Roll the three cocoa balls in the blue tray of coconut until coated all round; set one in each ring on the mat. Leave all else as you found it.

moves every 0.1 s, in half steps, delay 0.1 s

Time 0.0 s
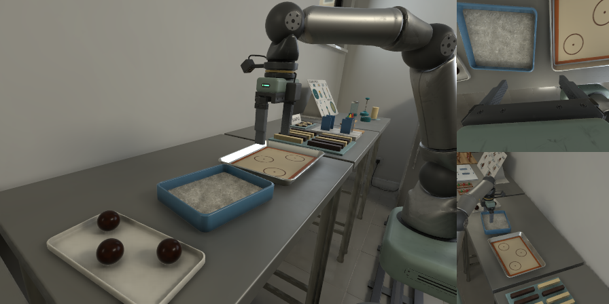C517 R526532386500600500561500579110e615479405

hold
B500503500
B500511500
B500522500
B500533500
B500543500
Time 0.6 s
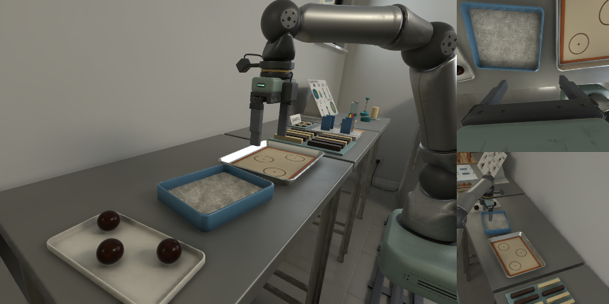C517 R522532381500600500561500579110e612479402

B499551500
B499557500
B500561500
B500563500
B500564500
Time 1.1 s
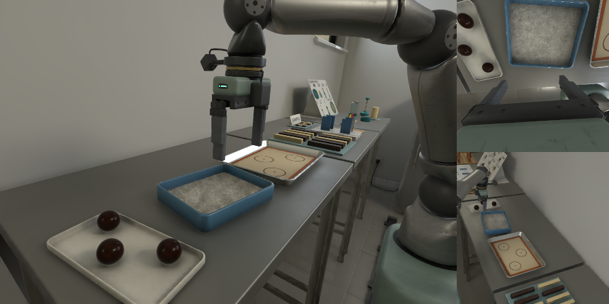C517 R506532359500600500561500579110e594479379

B500563499
B499560499
B499555500
B500548500
B500540500
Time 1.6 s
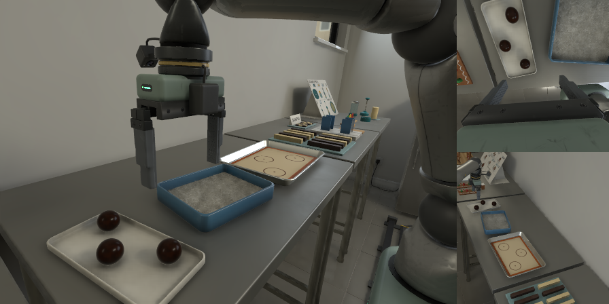C517 R485532332500600500561500579110e574479351

B500530500
B500520500
B500510500
hold
hold
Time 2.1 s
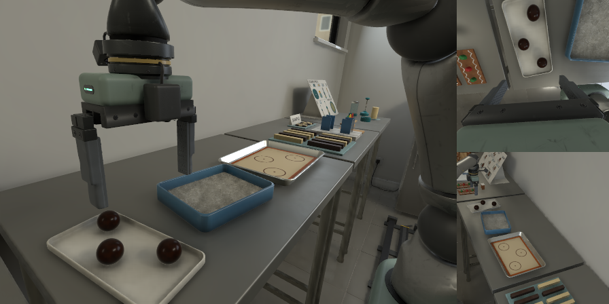C517 R476532320500600500561500579110e564479339

hold
hold
R501506504500484500460
R504510505500470500460
R505514509500466500460
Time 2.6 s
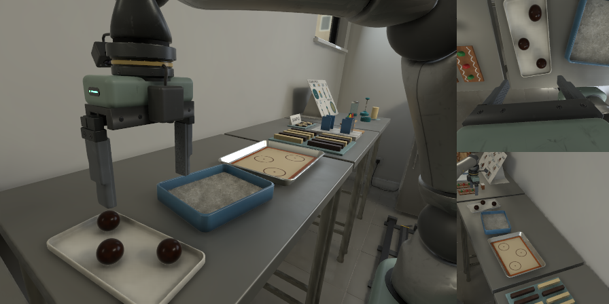C517 R476533321500600500557500582101e565479340

R505518511500464500481
R504522513500464500500
R503522512500464500500
R505522511500464500500
R505522511500464500500
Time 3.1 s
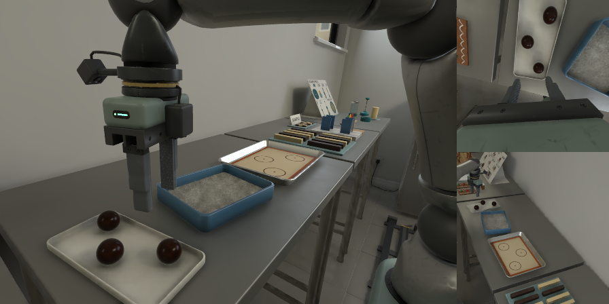C517 R477538323500600500526500597053e566478342

R505522509500466500500
R503522510500466500500
R505522509500464500500
R505522509500464500500
R503524510500466500500
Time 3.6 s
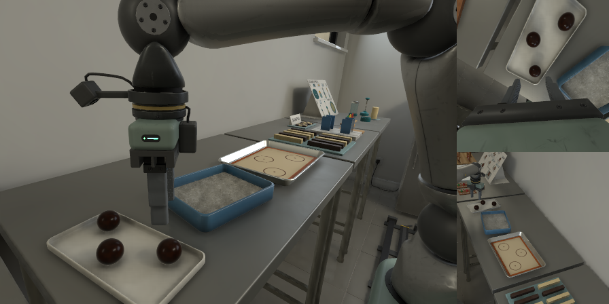C517 R479545326500600500488500599053e567477344

R502522506500466500500
R503520503500466500500
R501516504500464500500
R501510502500464500500
R500506500500468500500
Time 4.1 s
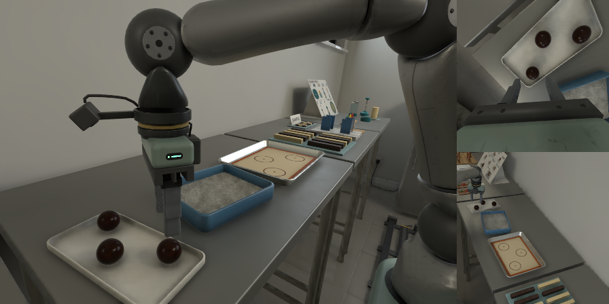C517 R479550328500600500455500589053e567477346

R500502500500480500500
hold
hold
R499526498
R499550498500500500497
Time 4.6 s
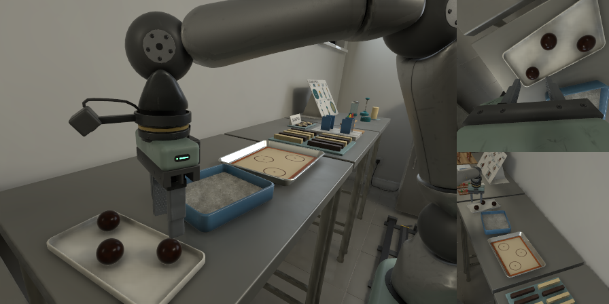C517 R479551328500600500444500583053e567477347

R499558498
R499552498
R500538500500500500497
R500522500
R500508500501500502497
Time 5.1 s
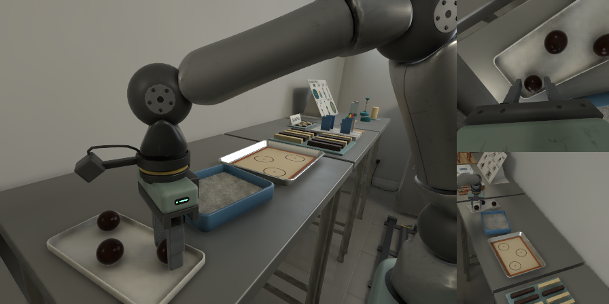C517 R479565328500600500444500583047e564479346

hold
R502500499500502500497
hold
R500500500500500500497
hold
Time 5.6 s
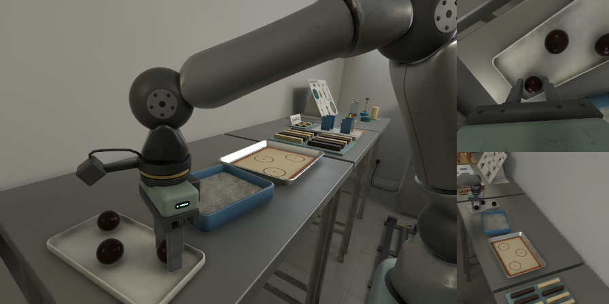C517 R479565327500600500445500583038e564479346

R500500500500500500497
hold
hold
hold
R500474500
R499444502499498498500
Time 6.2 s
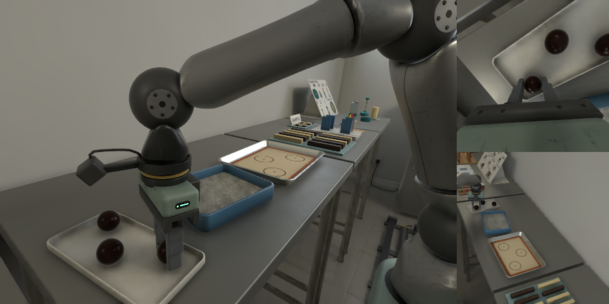C517 R479565327500600500445500583036e564479346

R500420515499492498500
R499414534500488500500
R502434566500486500500
R501466593500484500500
R501486608500484500500
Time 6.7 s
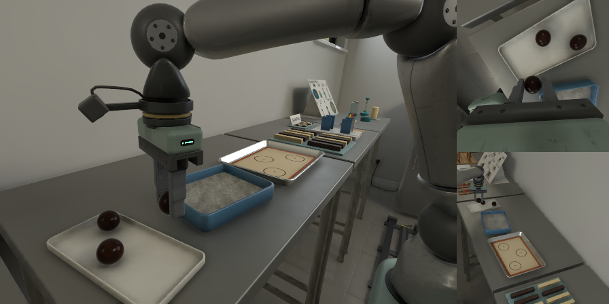C517 R479548333500600500439500579035e568477349

R504496609500484500500
R504504609500484500500
R503508605500484500500
R502512587500486500500
R501516568500490500500
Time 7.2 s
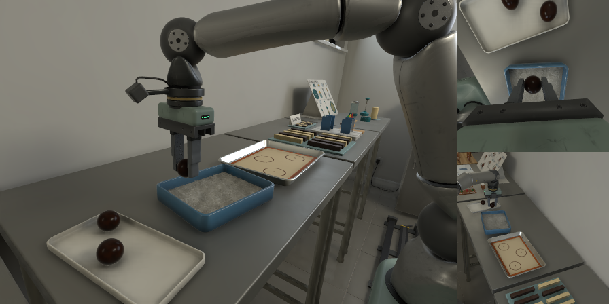C517 R480546365500600499426501568035e570476358

R501518541502494499500
R501516518
R499510504500498500500
R501504502
hold
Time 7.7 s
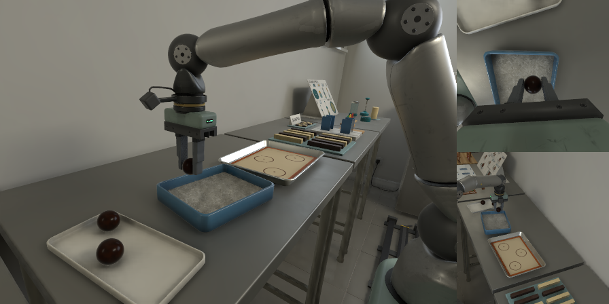C517 R480550376501600500422501563035e568477361

hold
R499522498
R499542498502500501500
R500548500
R502544499
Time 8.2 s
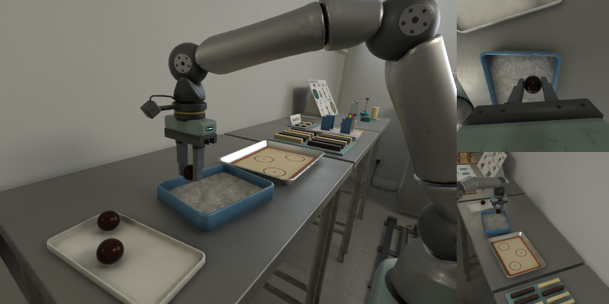C517 R481553376501600500422500563035e568477361

R500534500
R500518500500502500509
R500506500
R500502500
hold
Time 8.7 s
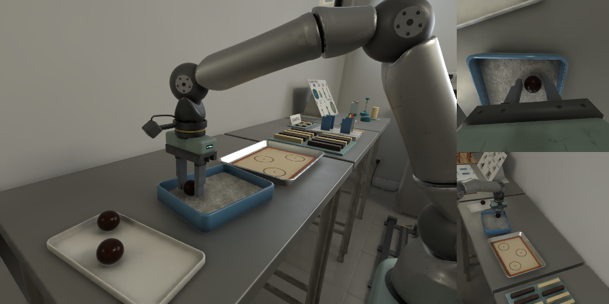C517 R481562376500600501423500564044e566478361

hold
R522500481498498501500
R544500463
R552500456
R545502462500506500500
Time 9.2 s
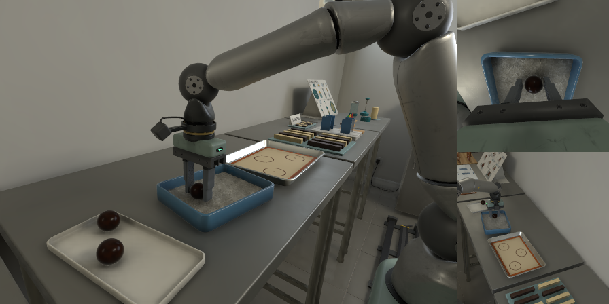C517 R487562370500600500422500563044e571476360

R528500475500540500500
R510498491500576500500
R500500500499590498500
R500500500498592499500
R500500500500594500500
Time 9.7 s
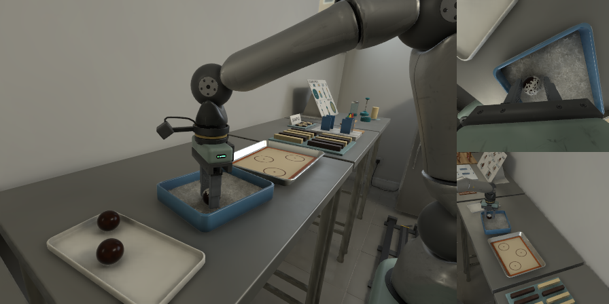C517 R492562366500600500469500595044e577473356

R501500504500586500500
R505500526500552500500
R512500551500518500500
R515500568
R515500575
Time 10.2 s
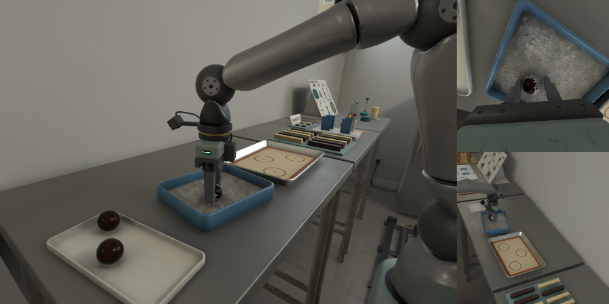C517 R494562374500600500519500598044e577473356

R515500577
R515500577
R514502577
R514502573500494500500
R509500545500468500500
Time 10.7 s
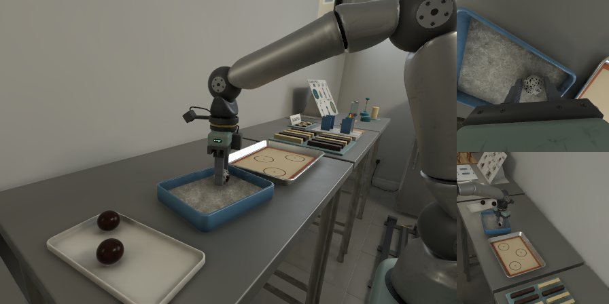C517 R497563393500600500519501598044e577474361

R502500514500438500500
R500500500502426499500
R500500500502426499500
R500500500500424500500e502500499
R503500495500428500500
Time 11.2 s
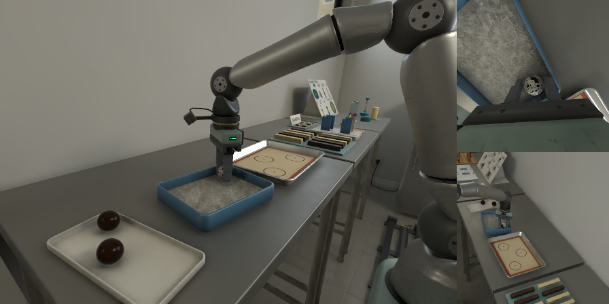C517 R499563399500600500459500591044e577474364

R520500476500458500500
R540500458500486500500
R547498445
R544500448500508500500
R527500470500546500500
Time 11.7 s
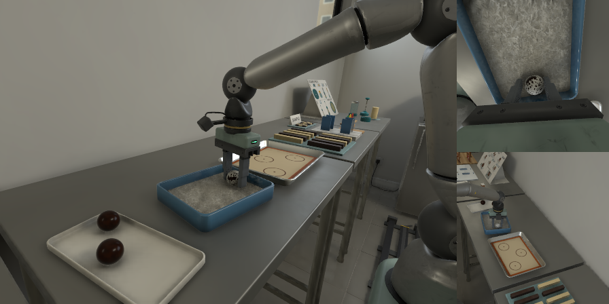C517 R507562389500600500437500577044e584471360

R507500490500586500500
R499500498500602500500
R500500500498606501500
R500500500498606501500
R498500499499598498500
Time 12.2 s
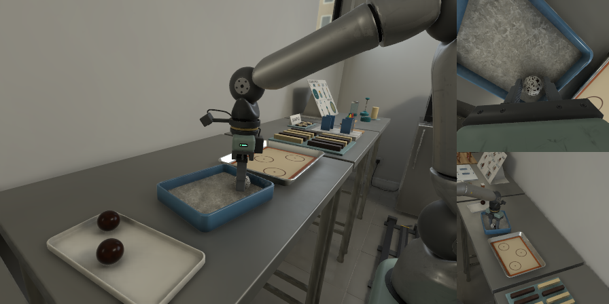C517 R509562386499600500516500599044e588470357

R492500479499560498500
R482500459500520500500
R470500440
R458500427
R455500423
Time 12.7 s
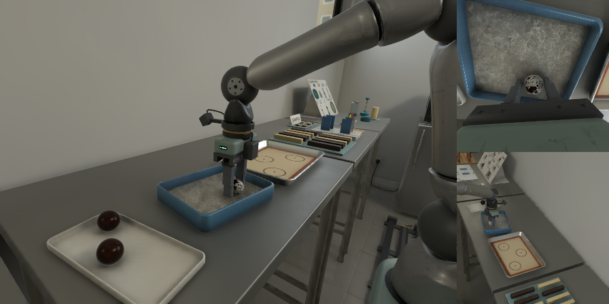C517 R504562376500600500551500586044e586470355

R456500425
R464500439
R475500455
R487500477
hold
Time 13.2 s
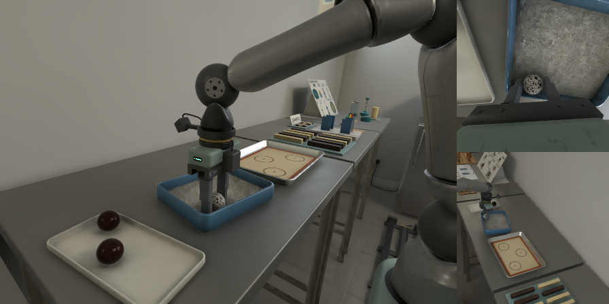C517 R495562360500600500550500586044e579472353

hold
R500498500500500500497
R500500500500500500496
hold
R500500500500500500497
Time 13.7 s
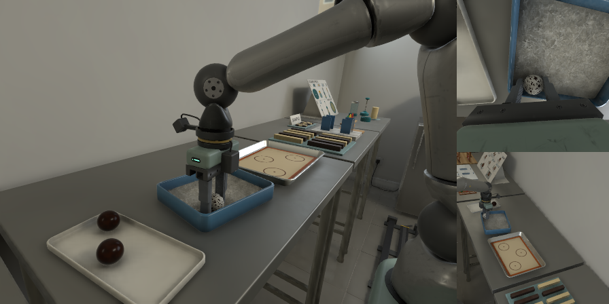C517 R494562359500600500550500586040e579472353

hold
R500500500500500500497
hold
hold
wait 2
R498474501
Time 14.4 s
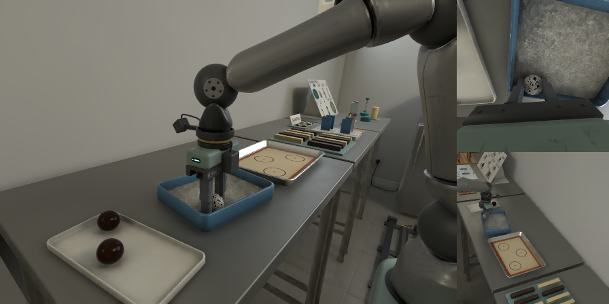C517 R494563359500600500550500586036e579472353

R501446504
R514428519
R527426538
R543448563
R554476580
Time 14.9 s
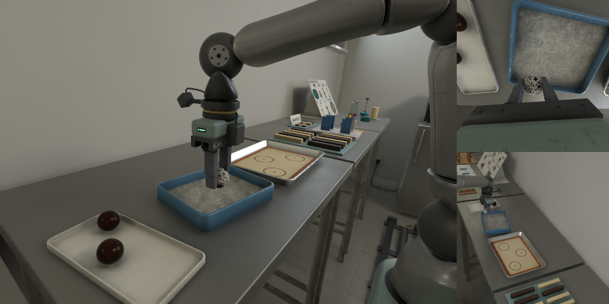C517 R497548364500600500550500586035e585471353

R560492587
R562498586
R560500587
R560500589
R560500589
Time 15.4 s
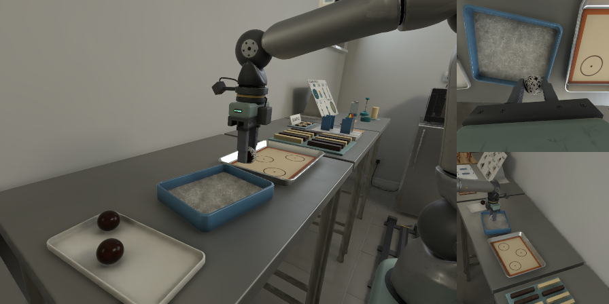C517 R513545387500600500550500586035e596469354

R560500589
R560500587
R560500587
R560502587
R560500589
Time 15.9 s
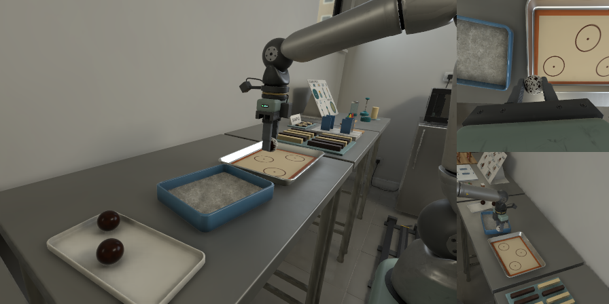C517 R529545409500600500550501586035e599468356

R560500589
R560500587
R560500587
R560500587
R560504587
